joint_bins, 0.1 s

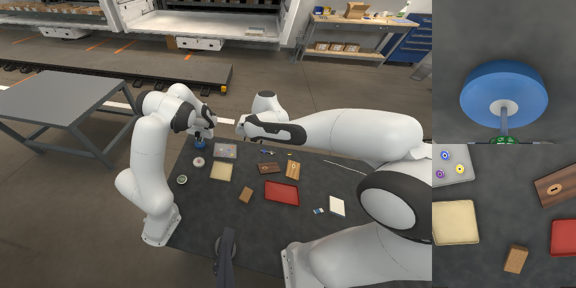R joints 36 1 3 123 0 56 39, 482 -19 295, 0 0 -100, 0 -100 0, 80. L joints 14 31 -13 116 8 52 -7, 591 351 64, -31 1 -95, -3 -100 0, 21. Camera -87 22 908, 61 18 -77, 28 -96 0

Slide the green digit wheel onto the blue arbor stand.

128 128 128 128 128 128 128 255 128 131 129 127 129 126 128 0
